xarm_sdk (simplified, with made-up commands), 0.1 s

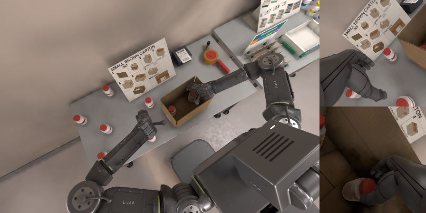R 471 -184 118, -4 -13 -99, 98 17 -7, 50, tips 13 8 105, 18 70 106, 3 70 105, -11 71 102, -23 73 92. L 441 163 280, -7 2 -100, -98 17 7, 62, tips 13 -2 105, 17 -76 105, 3 -77 106, -11 -77 102, -23 -75 92. Base. Camera 214 165 1061, 31 -12 -95, -55 -83 -8
right.set_servo_cartesian([470.9, -183.7, 118.3, -176.2, 6.7, 100.5])
right.set_gripper_position(525)
right.move_thumb(12.8, 7.8, 104.8)
right.move_index(17.9, 69.9, 105.6)
right.move_middle(3.1, 70.4, 105.1)
right.move_ring(-10.5, 71.2, 101.9)
right.move_little(-23.1, 72.5, 92.0)
left.set_servo_cartesian([440.6, 162.7, 280.0, 175.9, 0.3, -99.6])
left.set_gripper_position(651)
left.move_thumb(12.5, -2.2, 104.8)
left.move_index(17.2, -76.4, 105.5)
left.move_middle(2.9, -76.6, 105.8)
left.move_ring(-10.6, -77.2, 102.0)
left.move_little(-22.7, -75.2, 91.5)
base.move(0.0, 0.0, 0.0)

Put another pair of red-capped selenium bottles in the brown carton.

right.set_servo_cartesian([468.7, -180.3, 174.1, -176.1, 6.8, 100.5])
right.move_thumb(12.9, 7.1, 104.8)
right.move_index(17.9, 69.9, 105.5)
right.move_middle(3.1, 70.5, 105.0)
right.move_ring(-11.0, 71.3, 101.8)
right.move_little(-22.7, 72.5, 91.3)
left.set_servo_cartesian([440.4, 162.6, 280.1, 175.9, 0.3, -99.6])
left.set_gripper_position(647)
left.move_thumb(12.6, -2.1, 104.8)
left.move_index(17.2, -76.5, 105.4)
left.move_middle(2.9, -76.8, 105.8)
left.move_ring(-10.6, -77.1, 102.0)
left.move_little(-23.5, -77.8, 90.6)
base.move(0.1, 0.0, 0.0)
